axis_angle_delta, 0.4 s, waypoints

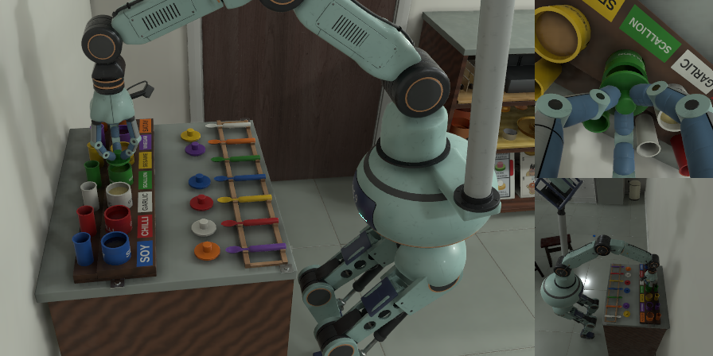R 597 -29 103, 0 0 -100, -8 100 0, 11, tips 0 -12 145, 12 7 146, -12 7 145. Base. Camera 508 1052 776, -18 -80 -57, -98 19 4

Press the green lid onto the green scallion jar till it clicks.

position: 0.0 0.0 -1.5; gripper: 2.6; thumb: 0.0 2.6 -1.7; index: -3.3 -2.0 -2.9; middle: 3.3 -1.9 -2.9
base: 0.0 0.0 0.0
